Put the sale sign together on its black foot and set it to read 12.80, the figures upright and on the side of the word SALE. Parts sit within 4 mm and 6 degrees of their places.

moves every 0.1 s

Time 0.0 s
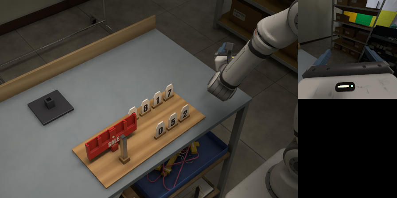C547 R585694493543507590588472461110e592607410

hold
B503500500
B512500499
B523500498
B534500496
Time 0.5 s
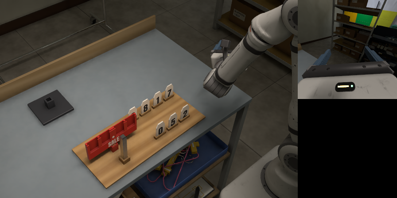C547 R581694497543507590588472461110e589607413

B541500495
B545500493
B545499492
B542499492
B535499493
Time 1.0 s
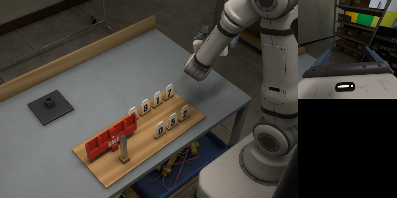C547 R568694515544507589587472459110e576607430

B525499496
hold
hold
hold
hold
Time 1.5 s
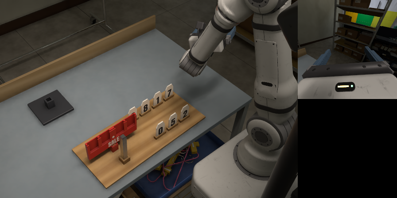C547 R566694518545507589587472459110e572607435

hold
hold
R497500498498498501500 B500500500
R491501498495496502500
R484502495491493503500
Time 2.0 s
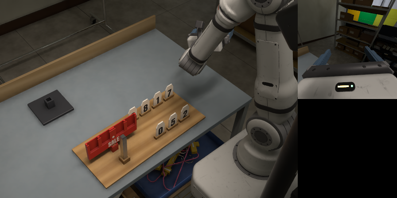C547 R564694518541512590589472463110e574607433

R479503492488490503460
R475503490486487504460
R473504488486486504460
R473503488486485504460
R472503487486485503460
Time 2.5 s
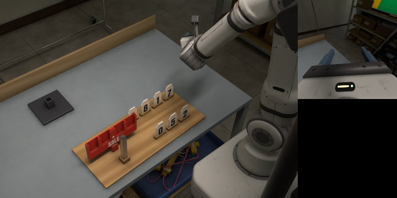C547 R551696512519535592596472491083e585604422

R473503486487484503460
R473503484488483502460
R473503483489483502465
R473502483489482502500
R473502482490482502500
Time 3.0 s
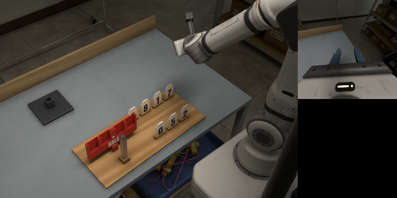C547 R537698504492554584594477524038e596603413

R474502481491482502500
R475503480492481501500
R476503480492481501500
R476503479493481500500
R476502478493480501500
